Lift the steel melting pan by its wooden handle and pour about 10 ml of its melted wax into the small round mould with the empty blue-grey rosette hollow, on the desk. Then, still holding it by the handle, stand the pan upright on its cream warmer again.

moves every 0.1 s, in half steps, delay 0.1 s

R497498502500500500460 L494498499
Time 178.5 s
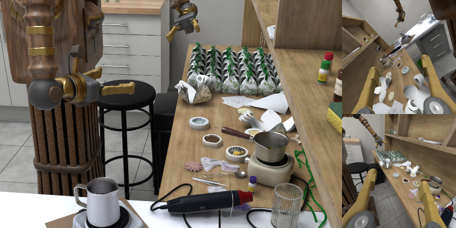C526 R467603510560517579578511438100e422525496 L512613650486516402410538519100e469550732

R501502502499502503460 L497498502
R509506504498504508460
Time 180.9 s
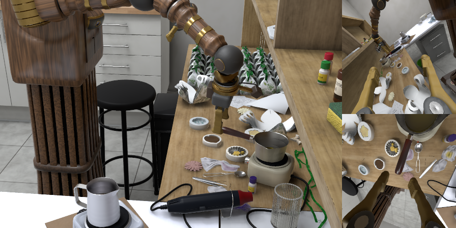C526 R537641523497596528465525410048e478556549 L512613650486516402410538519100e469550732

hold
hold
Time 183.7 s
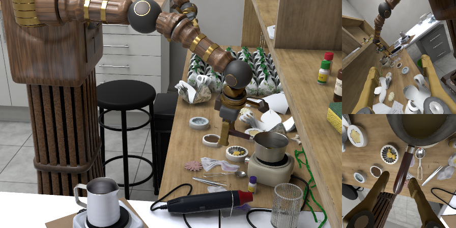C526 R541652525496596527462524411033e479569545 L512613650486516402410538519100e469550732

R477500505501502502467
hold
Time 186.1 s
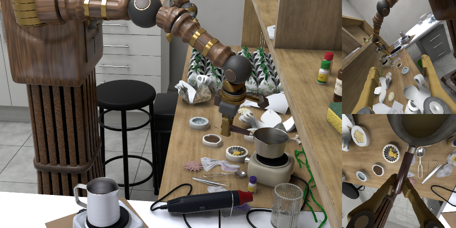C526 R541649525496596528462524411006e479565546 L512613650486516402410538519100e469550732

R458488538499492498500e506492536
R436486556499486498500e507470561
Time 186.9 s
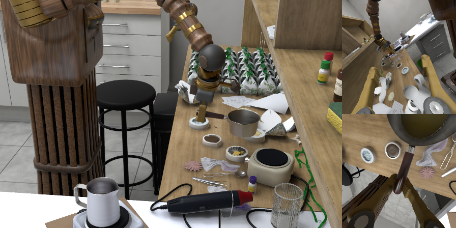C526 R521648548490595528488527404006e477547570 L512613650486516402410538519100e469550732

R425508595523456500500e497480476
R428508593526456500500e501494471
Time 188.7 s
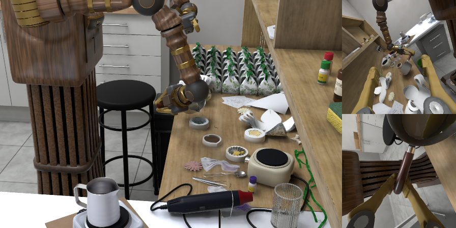C526 R491657585447554565525583451006e480560558 L512613650486516402410538519100e469550732

hold
hold
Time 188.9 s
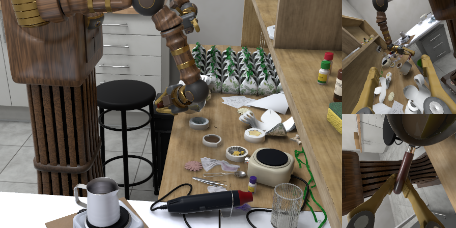C526 R491657586447554565525583451006e480561558 L512613650486516402410538519100e469550732

hold
hold
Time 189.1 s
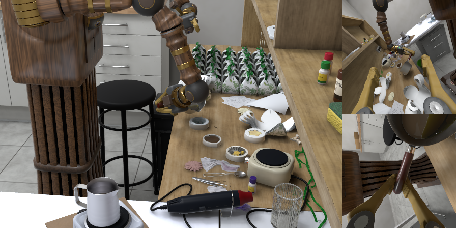C526 R491657586447554565525583451006e480561558 L512613650486516402410538519100e469550732

hold
hold
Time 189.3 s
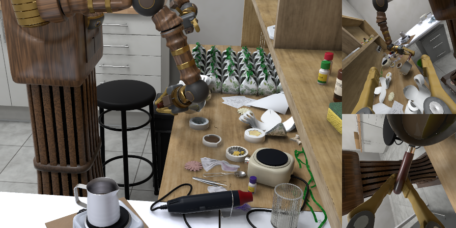C526 R491657586447554565525583451006e480561558 L512613650486516402410538519100e469550732

hold
hold
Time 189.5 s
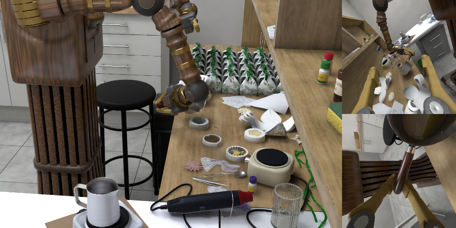C526 R492657586447554565525583451006e480561558 L512613650486516402410538519100e469550732

R497498499506500501500
R497498499510500505500
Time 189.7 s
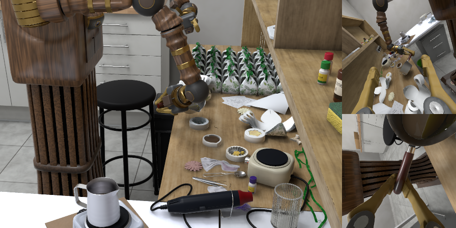C526 R492657586447554565525584451006e480561558 L512613650486516402410538519100e469550732

R498498497517500508500
R499498494523500511500
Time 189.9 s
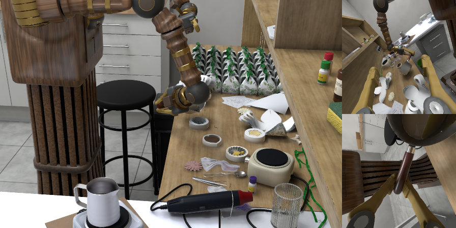C526 R492657585446550567523586454006e480563557 L512613650486516402410538519100e469550732

R499498494527500514500
R498496492528500515500
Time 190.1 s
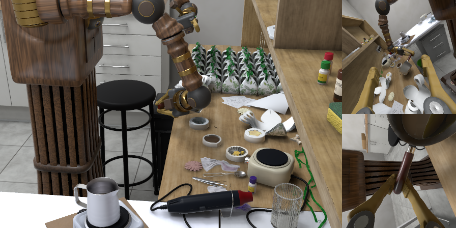C526 R492657585444543570520590461006e480568554 L512613650486516402410538519100e469550732

R498496492526502515500
R496496493522502512500
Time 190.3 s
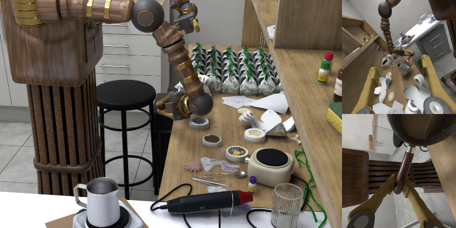C526 R492657584442535573516593467006e480573552 L512613650486516402410538519100e469550732

R497496495520502509500
R495496496516500507500
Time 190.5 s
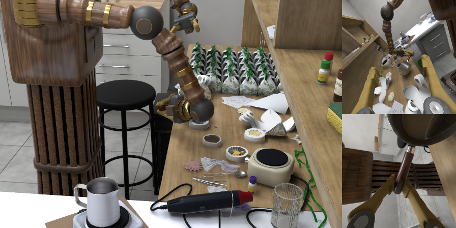C526 R492657584441530575512595472006e479577550 L512613650486516402410538519100e469550732

R495494496513500506500
R495494496513500506500
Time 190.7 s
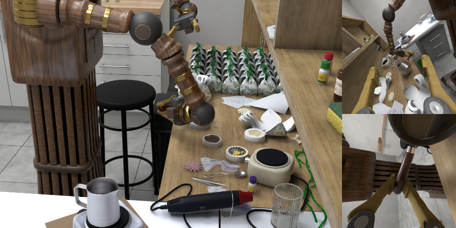C526 R493657583440525576511596476006e479580549 L512613650486516402410538519100e469550732

R495492496513500506500
R496492498513500506500
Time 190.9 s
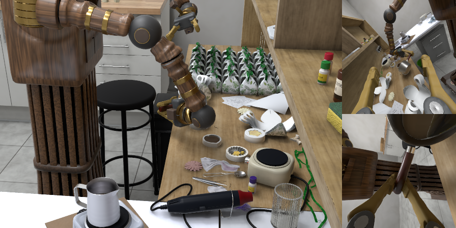C526 R493657583440522577509597479006e478583548 L512613650486516402410538519100e469550732

R494490499510500505500
R493492500508500505500
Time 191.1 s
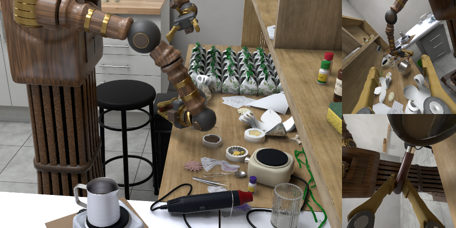C526 R493657582439518577507598482006e477586548 L512613650486516402410538519100e469550732

hold
hold
